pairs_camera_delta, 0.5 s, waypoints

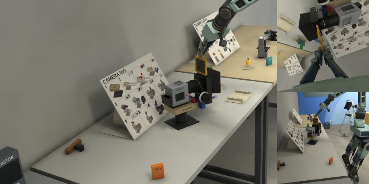R 286 -181 1848, -26 52 81, -86 26 -44, 5. Base. Camera 870, -10 -92 -38

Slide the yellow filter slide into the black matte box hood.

position x=+0 y=+11 z=+4 rotation rx=-0.4 ry=-0.1 rz=+0.3 grip=-5 | base forward=+0 left=+0 turn_left=+0.0
